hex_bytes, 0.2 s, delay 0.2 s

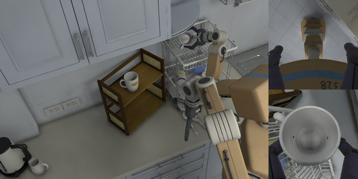R 195 1048 1408, -64 43 64, 9 -79 61, 71, tips 0 -49 146, 0 38 146. L 137 1030 763, 0 100 0, 41 0 91, 126, tips 0 75 146, 0 -74 147. Camera 1445, -8 72 69, 99 11 0

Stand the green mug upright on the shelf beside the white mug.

9FD68A86C8478AE9C78DD800800800800800800800800800800800800000800800800800800800
